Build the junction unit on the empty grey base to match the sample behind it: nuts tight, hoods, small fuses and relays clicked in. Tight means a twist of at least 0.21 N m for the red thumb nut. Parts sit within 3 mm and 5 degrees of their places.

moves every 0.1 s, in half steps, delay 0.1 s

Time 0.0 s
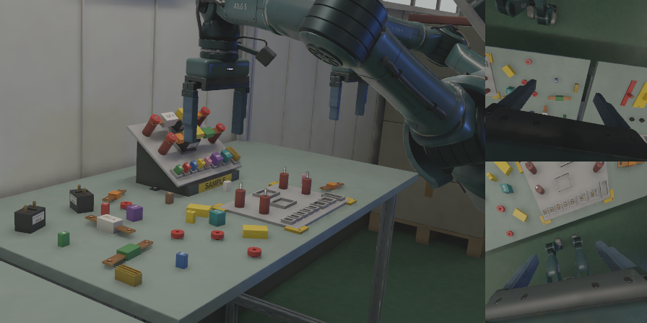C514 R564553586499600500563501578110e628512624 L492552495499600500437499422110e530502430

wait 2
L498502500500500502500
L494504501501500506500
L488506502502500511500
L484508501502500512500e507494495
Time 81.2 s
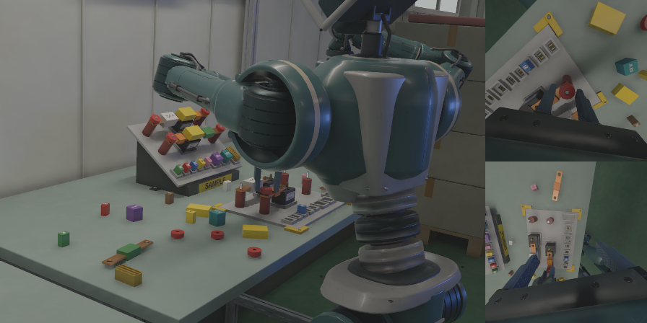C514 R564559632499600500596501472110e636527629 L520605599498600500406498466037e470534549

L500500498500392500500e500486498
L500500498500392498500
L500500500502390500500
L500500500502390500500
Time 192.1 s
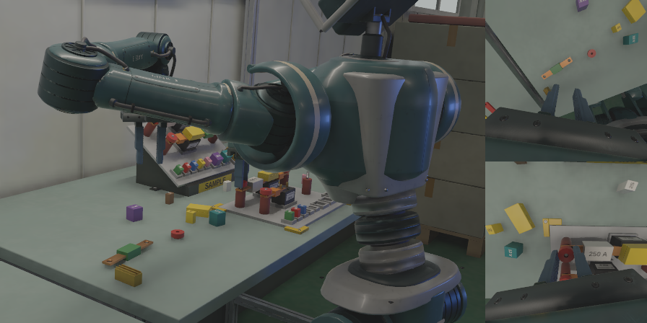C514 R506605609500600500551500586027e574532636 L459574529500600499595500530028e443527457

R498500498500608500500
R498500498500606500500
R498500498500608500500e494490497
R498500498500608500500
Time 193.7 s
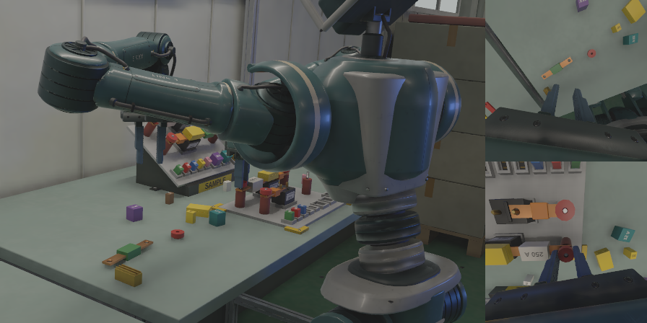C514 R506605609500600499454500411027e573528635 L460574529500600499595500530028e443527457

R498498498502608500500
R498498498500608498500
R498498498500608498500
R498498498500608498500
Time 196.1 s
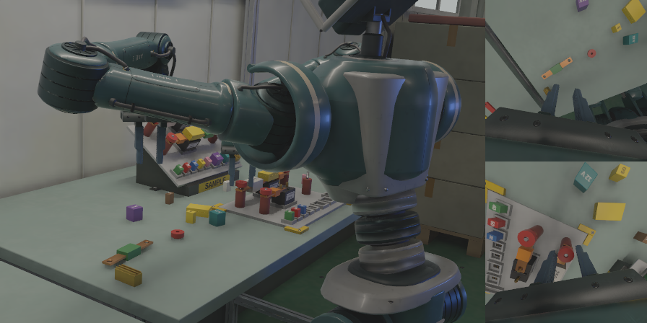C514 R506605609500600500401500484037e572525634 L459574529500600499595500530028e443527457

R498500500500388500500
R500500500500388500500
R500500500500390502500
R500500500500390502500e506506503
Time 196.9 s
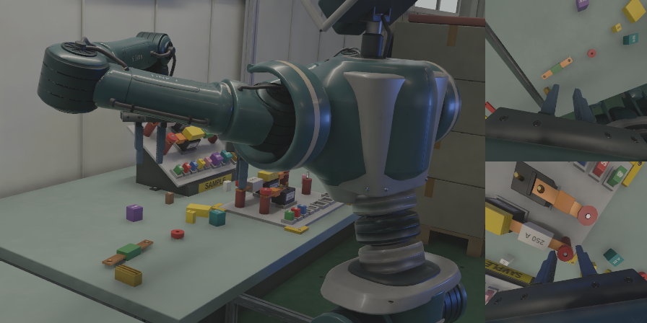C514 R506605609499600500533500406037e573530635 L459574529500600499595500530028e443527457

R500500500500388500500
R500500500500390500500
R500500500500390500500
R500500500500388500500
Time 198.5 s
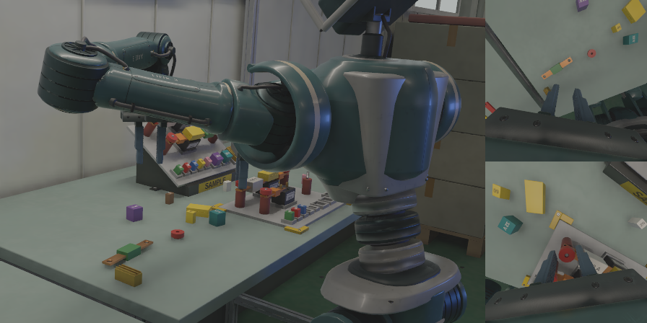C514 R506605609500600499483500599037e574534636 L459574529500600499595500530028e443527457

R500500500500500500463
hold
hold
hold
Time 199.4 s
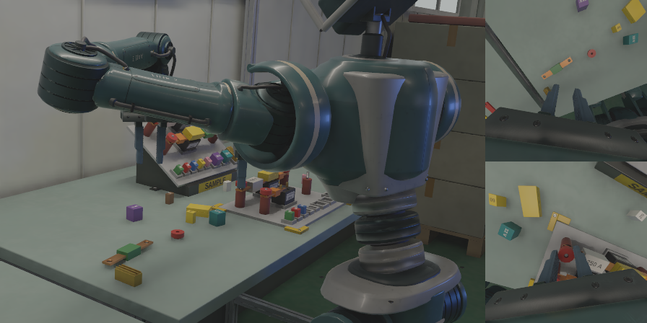C514 R506605609500600500505500600028e574534636 L459574529500600499595500530028e443527457

R500500498500612498500
R500500498498614500500
R501500496500612500500
R501498496500612500500e496490497
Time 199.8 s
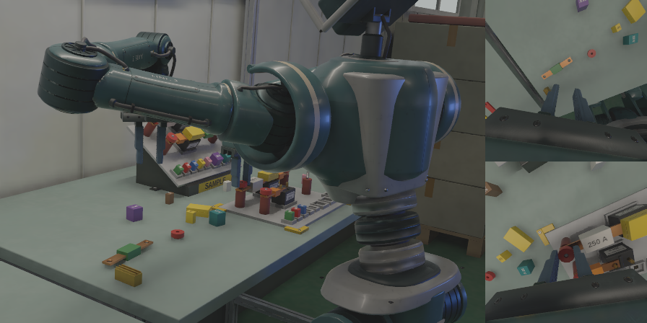C514 R506605609500600500583500556028e574532636 L459574529500600499595500530028e443527457

R499498496498612500500
R499498496498612500500
R499498496500612500500
R499498496500612500500
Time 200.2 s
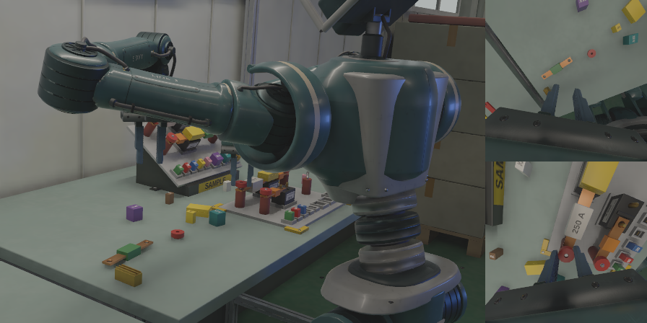C514 R506605609500600500597500477028e574531636 L460574529500600499595500530028e443527457

R499498496500612500500e496490497
R499498496500612500500
R496498497500612500500
R496498497500614500500
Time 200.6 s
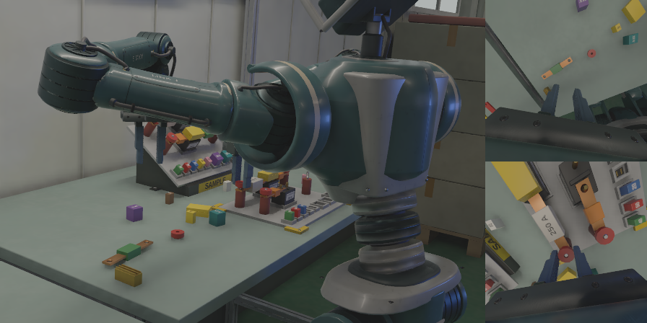C514 R507605609500600500550500413028e573530635 L460574529500600499595500530028e443527457

R496498497500614502500e498488498
R496498497500612502500
R496498499500612500500
R496498499500612500500
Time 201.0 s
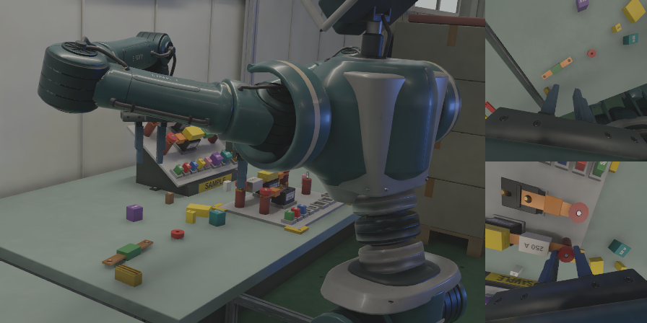C514 R507605609500600500480500402028e573528635 L459574529500600499595500530028e443527457

R496498499500612500500e495484495
R498498500502614500500
R498498502502612500500
R498498502502612500500
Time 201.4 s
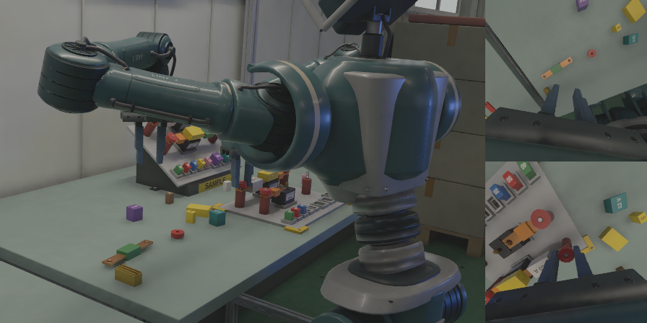C514 R506605609500600499410500457028e572526634 L459574529500600499595500530028e443527457

R498498502502612500500
R500498502500612500500
R500498502500612500500e497486495
R500498502500612498500
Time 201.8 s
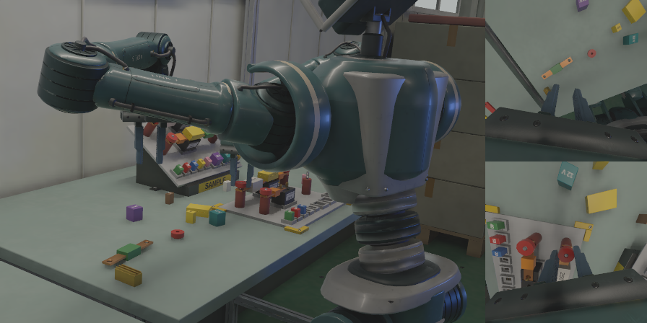C514 R506605609499600499404500528028e572525634 L459574529500600499595500530028e443527457

R500498502500604498500
R502498502500566498500
hold
R502498500
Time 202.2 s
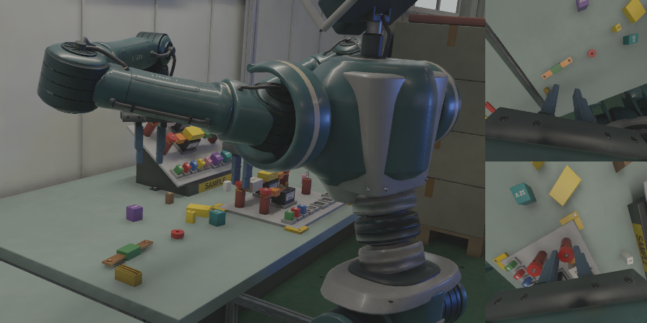C514 R506605609499600499437500577028e571522633 L459574529500600499595500530028e443527457

hold
R502498500500500498510
R502498500500500498508
hold
R500500500
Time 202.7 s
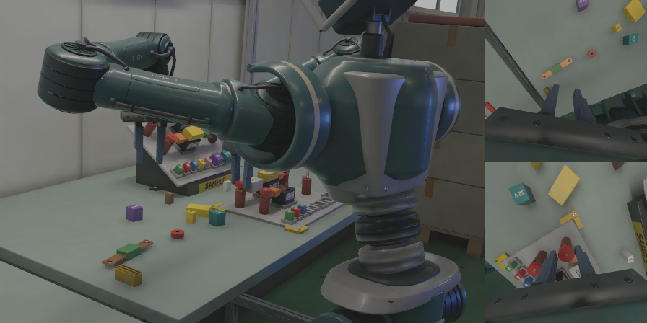C514 R506605609500600500437500577036e571522633 L459574529500600499595500530028e443527457

R500500500500492500500
R500500500500454500500
R500500500500412500500
R500500500500394500500e502506502
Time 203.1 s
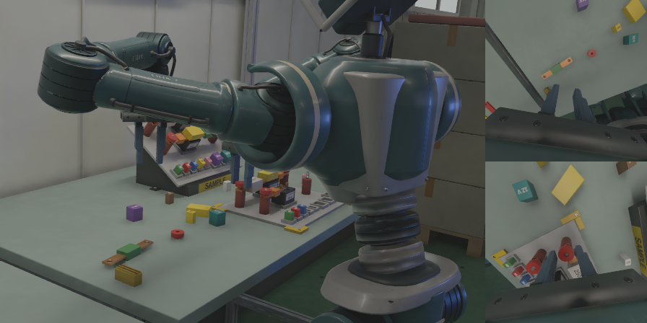C514 R506605609500600500421500561036e572523633 L459574529500600499595500530028e443527457

R500500500500390502500
R500500500500390502500
R500500500500388500500
R500500500500388500500
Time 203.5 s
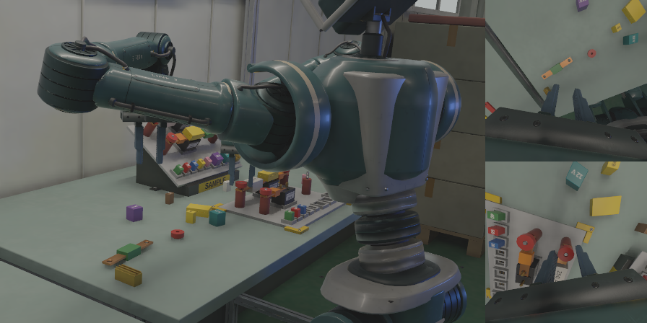C514 R506605609499600500401499485036e572526634 L459574529500600499595500530028e443527457

R498500500500388502500e504506503
R500502500500388502500
R500500500502388500500
R500500500500390500500
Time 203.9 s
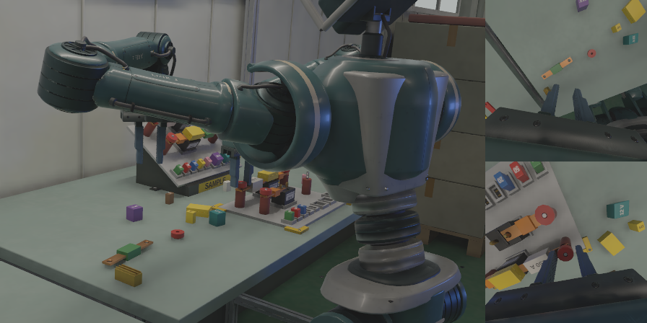C514 R506605609499600500444499417036e573527635 L459574529500600499595500530028e443526457

R500500500500388500500
R500500500500390502500
R500500498500388502500e500502500
R500500500500388500500
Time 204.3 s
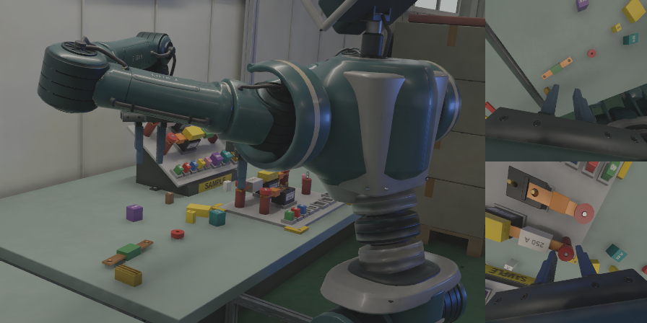C514 R506605609499600499523500403036e574529635 L459574529500600499595500530028e443527457

R500500500500388500500
R500500500500388500500
R500500500500388502500
R500500500500390502500
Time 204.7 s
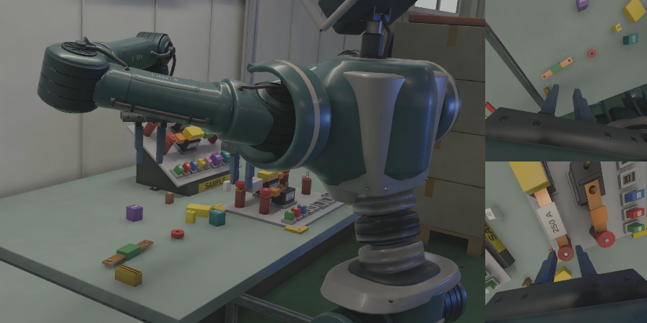C514 R506605609499600499587500451036e574531636 L459574529500600499595500530028e443527457

R500500500500390500500e498502500
R500500500500390500500
R500500500500388500500
R500500500500390500500
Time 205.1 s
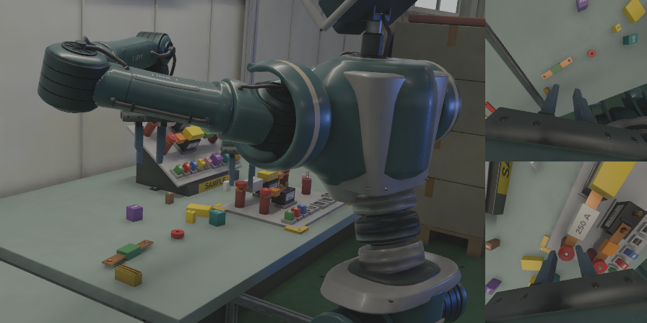C514 R506605609500600498595501531036e574532636 L459574529500600499595500530028e443526457

R500500500500390502500
R500500500500388502500e500502500
R500500500502388500500
R500500500502390500500
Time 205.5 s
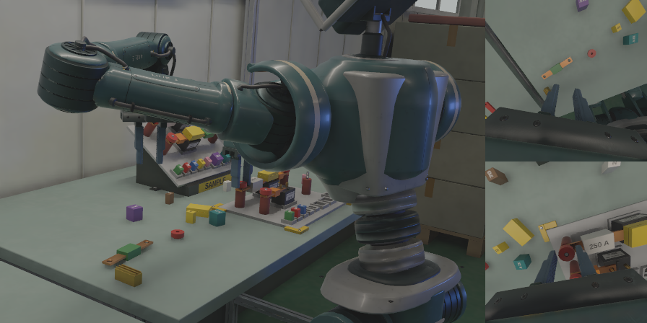C514 R506605609500600499542501591036e574533636 L460574529500600499595500530028e443527457

R500500500500396500500
R500500500500434500500
R500500500500476500500
R500500500
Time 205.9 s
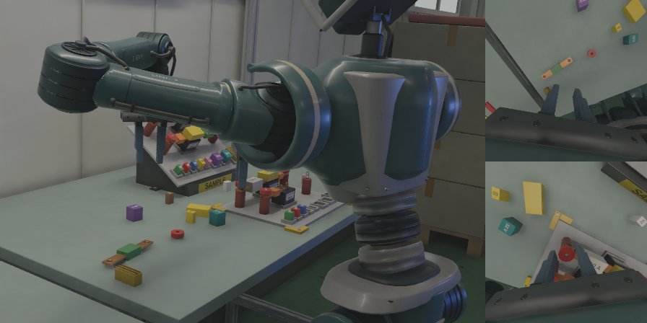C514 R506605609500600500484500599036e574534636 L459574529500600499595500530028e443527457

R500500500500500500464
hold
hold
hold
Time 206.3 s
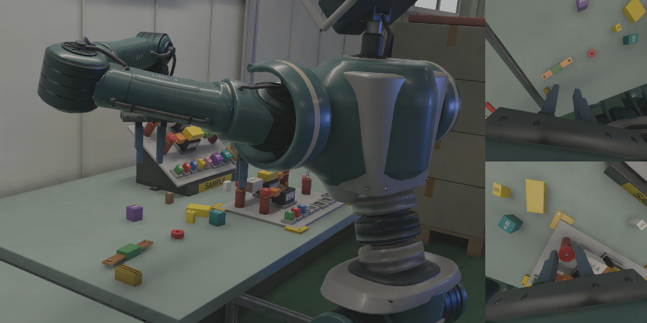C514 R506605609500600500483500599029e574534636 L459574529500600499595500530028e443527457

hold
hold
R500500500500546500500e502494500
R500500500500592500500
R500500500500610500500
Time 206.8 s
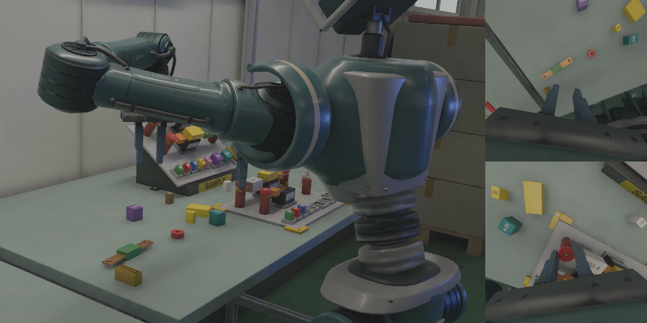C514 R506605609500600500496500600029e574534636 L459574529500600499595500530028e443527457

R500500498500610500500e496490497
R500500498500610500500
R500500498500612500500
R500500498500612500500
